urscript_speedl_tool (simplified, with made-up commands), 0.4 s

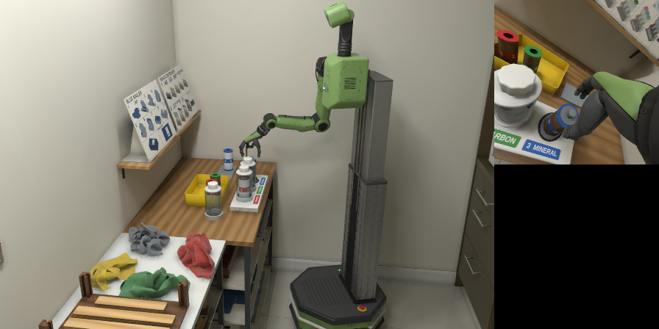R 14 954 2574, 0 100 0, -97 0 26, 76, tips 15 1 124, 24 92 125, 6 92 125, -10 40 66. Base. Camera 1141, 0 37 93, 100 1 0

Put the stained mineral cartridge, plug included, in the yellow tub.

speedl(in_tool([-0.002, 0.002, 0.084, 0.00, 0.00, -0.08]), a=5)
rq_move(104)
set_thumb([0.000, 0.013, 0.000])
set_index([0.000, -0.009, 0.000])
set_middle([0.000, -0.012, 0.000])
set_ring([0.000, 0.000, 0.000])
set_base([0.000, 0.000, 0.000])
